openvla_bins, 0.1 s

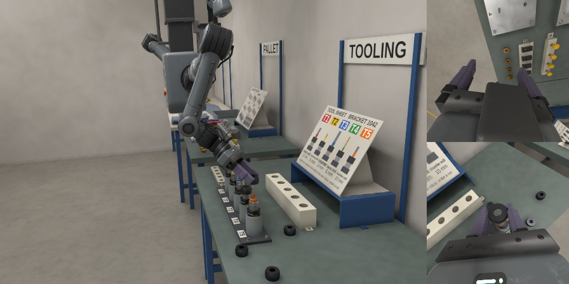R 130 119 1154, 73 67 -16, -42 24 -87, 41. L -138 -222 2272, 5 97 25, 97 1 -25, 94. Base. Camera 1446, -5 -97 -25

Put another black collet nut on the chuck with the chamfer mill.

129 134 129 128 128 128 2 128 128 128 128 128 128 255 128 128 128
